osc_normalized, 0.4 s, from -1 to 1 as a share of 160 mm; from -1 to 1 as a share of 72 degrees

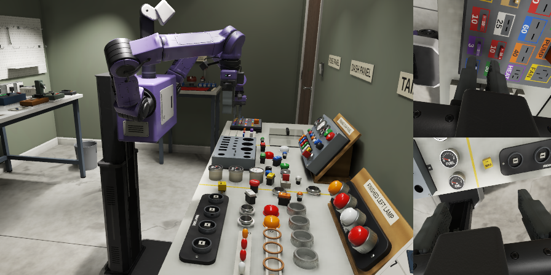R 431 -311 304, 0 0 -100, 0 -100 0, 94. L 402 526 80, 1 0 -100, 100 0 1, 18. Base. Camera 535 -1384 520, -16 94 -29, 99 17 1

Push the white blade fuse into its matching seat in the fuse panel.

[0.000, 0.000, 0.000, 0.000, 0.000, 0.000, -1.00, 0.039, -0.605, -0.023, 0.000, 0.000, 0.000, 0.62, 0.000, 0.000, 0.000]
